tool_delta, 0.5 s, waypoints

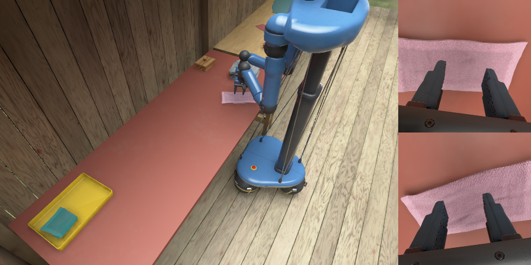R 271 1150 1584, -5 100 -3, 99 4 -13, 48. L 251 1150 1476, -6 99 14, -99 -8 13, 50. Base. Camera 2055, -2 73 69, 100 3 0

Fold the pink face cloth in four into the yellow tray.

R490492500501496488500 L499492499501500487500 B500500500
